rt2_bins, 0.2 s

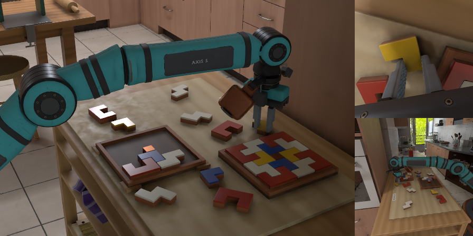R 1046 144 34, 0 0 -100, 74 -67 0, 24. Camera 639 -1027 704, 13 87 -47, 99 -15 0

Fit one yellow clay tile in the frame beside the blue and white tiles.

0 128 128 133 128 128 128 215
